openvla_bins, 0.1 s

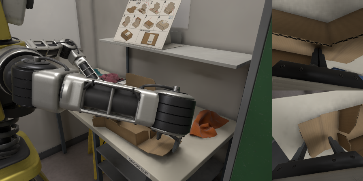R 125 216 793, -8 80 59, -69 -47 55, 71. L -90 149 1023, 34 72 60, -69 -24 68, 2. Base. Camera 550, 0 -92 -39

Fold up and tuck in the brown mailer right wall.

124 123 130 126 129 126 162 128 128 128 128 128 128 0 128 128 128
